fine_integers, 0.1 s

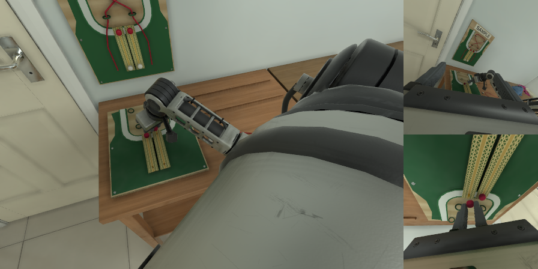R 465 -289 857, 44 -7 -90, 15 99 0, 16. L 398 93 1147, 55 -83 -7, -78 -54 32, 110. Base. Head -52 52. Camera 87 -59 1342, 38 -48 -79, -78 -62 0
46453,-28941,85711,1999,26757,-467,1564,39848,9325,114688,17367,-5913,13520,11000,0,0,0,-9025,9072

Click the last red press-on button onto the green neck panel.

46401,-28998,85416,2001,26756,-469,0,39847,9325,114689,17368,-5914,13520,11000,-7,-1,-2,-9007,9062
